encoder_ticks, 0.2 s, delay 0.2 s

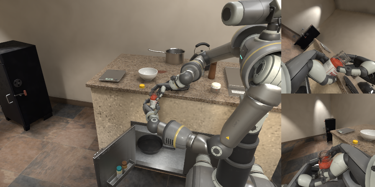R joints 50 45 -81 124 1 -77 140, 503 -75 1031, 45 54 -71, 77 -64 0, 36, tips 13 16 104, 20 64 105, 6 64 105, -9 34 52, -18 34 47. L joints 17 8 -24 77 105 -47 -2, 506 -74 998, -26 -97 1, -97 26 0, 34, tips 13 -15 105, 20 -62 105, 5 -61 105, -9 -36 47, -19 -35 43. Torso joints 350. Camera 305 885 1589, 24 -84 -48, -96 -27 -1
2618,2559,1131,3464,2058,1177,3643,36,13,16,104,20,64,105,6,64,105,-9,34,52,-18,34,47,2237,2134,1772,2927,3238,1518,2031,34,13,-15,105,20,-62,105,5,-61,105,-9,-36,47,-19,-35,43,350

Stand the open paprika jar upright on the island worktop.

2618,2559,1131,3464,2058,1177,3643,22,14,37,99,18,52,103,5,55,103,-9,35,49,-18,34,44,2237,2135,1772,2927,3237,1518,2032,36,13,-13,105,20,-63,105,5,-62,105,-9,-36,47,-18,-35,43,350
